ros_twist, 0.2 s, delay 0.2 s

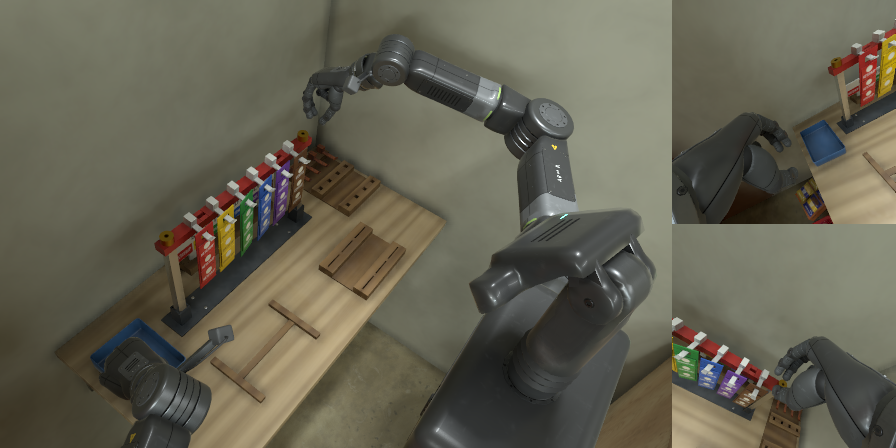R 571 -382 441, 14 9 -99, 99 0 14, 13, tips 15 33 125, 24 61 125, 6 61 126, -10 41 66, -22 39 59. L 452 200 322, 14 -17 -98, -99 0 -14, 31, tips 15 -23 125, 24 -70 125, 6 -70 125, -10 -40 66, -22 -39 59. Base. Camera 70 386 1127, 32 -59 -74, -81 -58 11

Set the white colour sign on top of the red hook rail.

right_twist: {linear: {x: -0.014, y: 0.012, z: 0.010}, angular: {x: -0.02, y: -0.02, z: 0.00}}
right_gripper: {position: 0.013}
right_thumb: {thumb_x: 0.000, thumb_y: 0.000, thumb_z: 0.000}
right_index: {index_x: 0.000, index_y: 0.000, index_z: 0.000}
right_middle: {middle_x: 0.000, middle_y: 0.000, middle_z: 0.000}
right_ring: {ring_x: 0.000, ring_y: 0.000, ring_z: 0.000}
right_little: {little_x: 0.000, little_y: 0.000, little_z: 0.000}
left_twist: {linear: {x: -0.012, y: 0.011, z: 0.003}, angular: {x: -0.01, y: -0.02, z: 0.00}}
left_gripper: {position: 0.031}
left_thumb: {thumb_x: 0.000, thumb_y: 0.000, thumb_z: 0.000}
left_index: {index_x: 0.000, index_y: 0.000, index_z: 0.000}
left_middle: {middle_x: 0.000, middle_y: 0.000, middle_z: 0.000}
left_ring: {ring_x: 0.000, ring_y: 0.000, ring_z: 0.000}
left_little: {little_x: 0.000, little_y: 0.000, little_z: 0.000}
cmd_vel: {linear: {x: 0.107, y: -0.099}, angular: {z: -0.01}}
